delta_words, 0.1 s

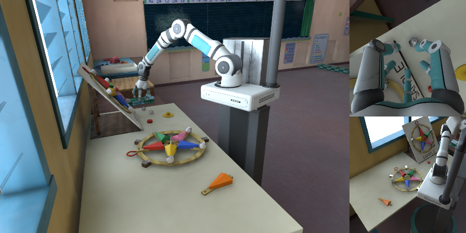R -274 501 1661, -21 97 15, 44 23 -87, 62, tips 0 -39 147, 37 -12 147, 23 31 146, -23 32 147, -37 -12 147. Base. Camera 610, -2 37 93, 100 5 0

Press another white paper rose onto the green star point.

R left 6 down 26 away 10 tipright 1 close 1t500500500i500500500m500500500r500500500l500500500 B500500500
